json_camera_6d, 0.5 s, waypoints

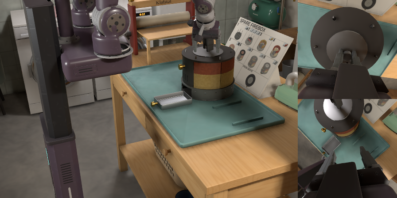R 228 -201 1502, 14 61 78, 97 7 -23, 78. L 269 -238 1727, 11 88 46, 35 40 -85, 27. Base. Camera 792, -4 -89 -45
{"right": {"position": [0.228, -0.201, 1.502], "rotation": [0.198, -0.788, 0.582, 0.970, 0.071, -0.234], "gripper": 0.078}, "left": {"position": [0.269, -0.238, 1.727], "rotation": [0.932, -0.251, 0.263, 0.347, 0.400, -0.848], "gripper": 0.027}, "base": [0.000, 0.000, 0.000]}

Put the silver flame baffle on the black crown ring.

{"right": {"position": [0.227, -0.202, 1.502], "rotation": [0.198, -0.789, 0.582, 0.970, 0.071, -0.234], "gripper": 0.078}, "left": {"position": [0.268, -0.237, 1.727], "rotation": [0.929, -0.252, 0.270, 0.354, 0.398, -0.846], "gripper": 0.040}, "base": [0.000, 0.000, 0.000]}
